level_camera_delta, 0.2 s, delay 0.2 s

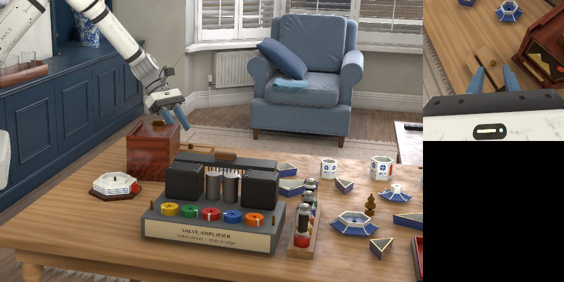R -79 487 1689, 52 70 -49, -68 0 -73, 35. Base. Camera 568, 1 30 95, 100 -2 0

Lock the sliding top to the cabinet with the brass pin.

R526529478500500500500 B500500500
